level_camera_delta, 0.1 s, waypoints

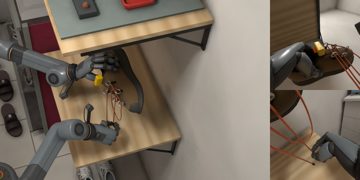R -4 1472 906, 22 61 76, 84 29 -47, 0, tips 15 37 123, 24 53 124, 6 44 66, -13 41 59. L -12 1282 1007, 98 17 -11, -17 98 -3, 58, tips 17 -9 124, 27 -81 125, 6 -85 125, -16 -88 121. Camera 1558, 4 81 59, 100 -5 0

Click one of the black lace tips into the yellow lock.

R498499502500500500501t504513495i499486494m500500498r500501499 L500498500500500500486t506449483i500528494m500515498r494507500
